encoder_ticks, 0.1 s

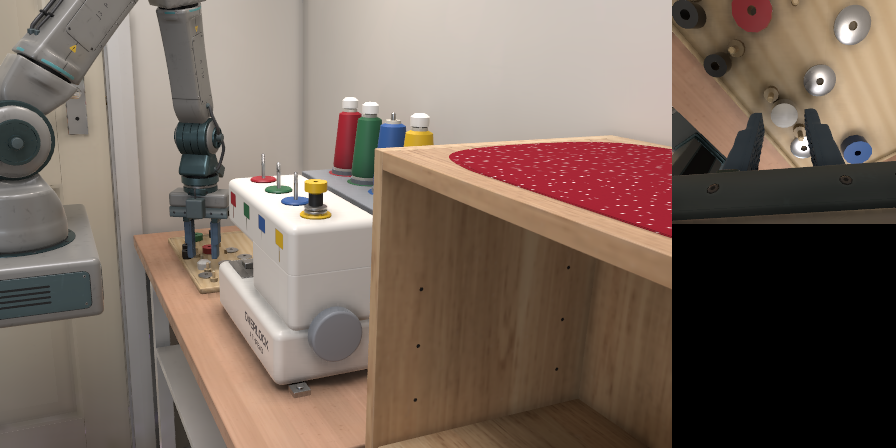R joints -14 33 12 136 -30 13 -7, 375 144 742, 1 0 -100, 87 -49 1, 36. Torso joints 449. Camera 114 -1116 1160, 38 88 -27, 92 -39 2
1890,2423,2184,3593,1705,2198,1968,36,449

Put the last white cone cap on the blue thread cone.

1866,2446,2157,3590,1695,2172,1980,36,449
